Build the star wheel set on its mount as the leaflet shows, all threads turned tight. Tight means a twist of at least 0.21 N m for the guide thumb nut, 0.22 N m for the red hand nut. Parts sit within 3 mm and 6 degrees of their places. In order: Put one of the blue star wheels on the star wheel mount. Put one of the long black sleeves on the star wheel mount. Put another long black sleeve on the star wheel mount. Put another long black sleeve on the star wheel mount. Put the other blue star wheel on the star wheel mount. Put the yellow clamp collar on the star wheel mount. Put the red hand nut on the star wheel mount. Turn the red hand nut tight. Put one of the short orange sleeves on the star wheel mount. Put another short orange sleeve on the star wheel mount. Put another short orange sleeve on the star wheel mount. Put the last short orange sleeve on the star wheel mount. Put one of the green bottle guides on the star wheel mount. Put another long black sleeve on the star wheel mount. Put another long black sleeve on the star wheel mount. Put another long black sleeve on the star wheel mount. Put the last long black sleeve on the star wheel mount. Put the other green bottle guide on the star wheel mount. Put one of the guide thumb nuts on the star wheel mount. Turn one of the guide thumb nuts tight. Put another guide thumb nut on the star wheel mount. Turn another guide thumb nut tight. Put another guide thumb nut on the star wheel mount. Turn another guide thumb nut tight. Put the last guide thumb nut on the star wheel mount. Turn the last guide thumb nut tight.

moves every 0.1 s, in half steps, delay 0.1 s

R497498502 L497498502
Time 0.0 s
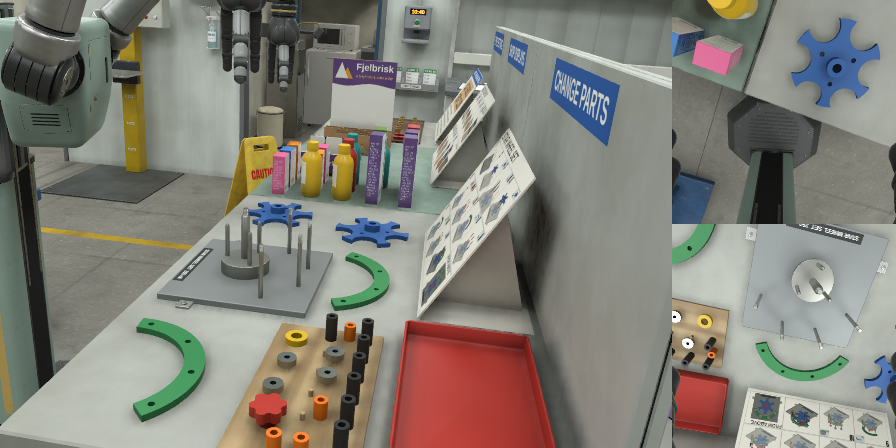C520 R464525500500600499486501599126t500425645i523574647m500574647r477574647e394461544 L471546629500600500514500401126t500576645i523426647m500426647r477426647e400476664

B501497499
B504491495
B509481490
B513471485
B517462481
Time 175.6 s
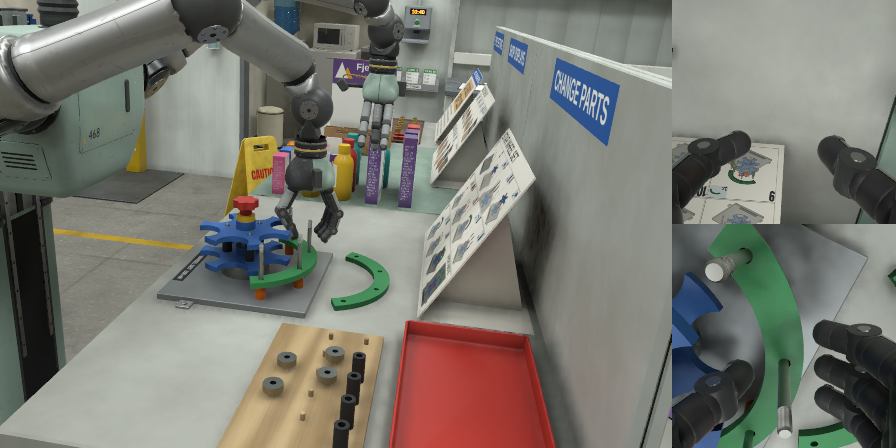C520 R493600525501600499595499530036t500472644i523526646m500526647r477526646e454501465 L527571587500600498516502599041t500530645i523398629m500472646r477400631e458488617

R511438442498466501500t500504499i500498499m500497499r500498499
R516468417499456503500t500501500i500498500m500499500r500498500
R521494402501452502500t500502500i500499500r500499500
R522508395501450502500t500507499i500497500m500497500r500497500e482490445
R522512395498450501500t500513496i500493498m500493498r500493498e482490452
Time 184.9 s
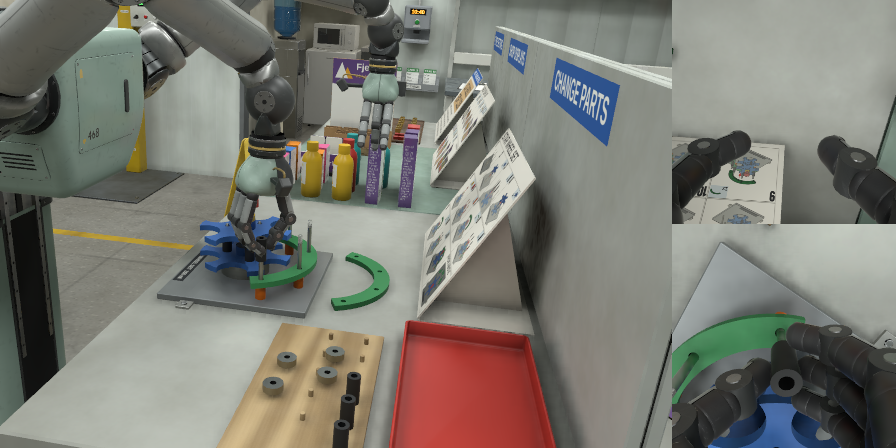C520 R475596488496600496413495451013t500485645i523511646m500515647r477511646e440491433 L527571587500600498516502599041t500530645i523398629m500472646r477400631e458488617

R496538498t500501500
R498524497t500501500i500502501m500496499
R499512498t500501500i500501500m500498500
R497504499t500501500i500499500m500501500r500499500
Rt500500499i500499500r500499500
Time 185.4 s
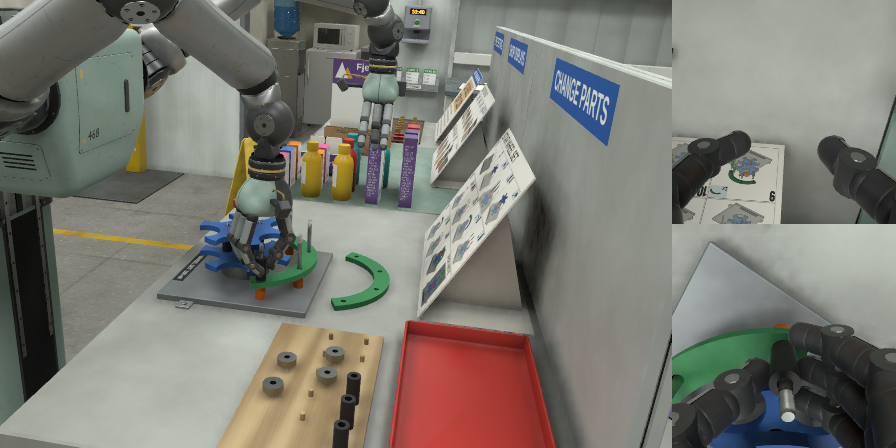C520 R475604488496600497413495451014t500483645i523512646m500515647r477512646e443496433 L527571587500600498516502599041t500530645i523398629m500472646r477400631e458488617

Rt500499500i500501500m500501500r500501500
Rm500501500r500502500
Rt500498500i500502500m500502500
Rt500495500i500505500m500505500r500506500
Rt500494500i500507501r500507501
Rt500496500i500507501r500507501
hold
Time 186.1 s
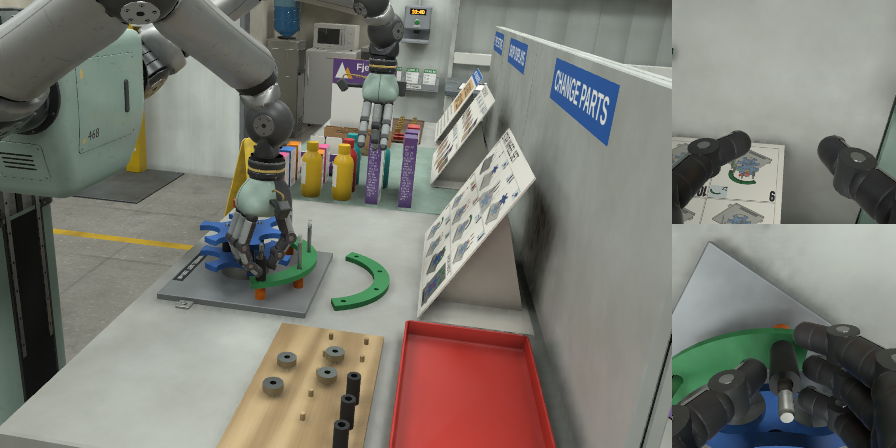C520 R475604488497600497413495451023t500479645i523516646m500520647r477516646e443496433 L527571587500600498516502599041t500530645i523398629m500472646r477400631e458488617

hold
hold
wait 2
R499470498
R500442496t500499500i500502500r500502500
R505432485500502500500t500498500i500503500m500502500r500503500
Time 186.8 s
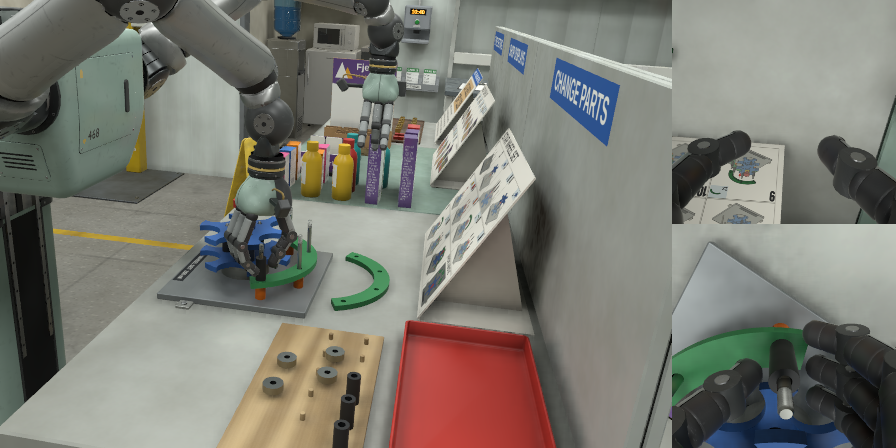C520 R475601488496600497413495451026t500477645i523520647m500521647r477520647e442495433 L527571587500600498516502599041t500530645i523398629m500472646r477400631e458488617

R513438471500506500500r500502500
R529464444502510499500e475486478
R544494419502512499500
R547512409500514500500
R546518408499514498500
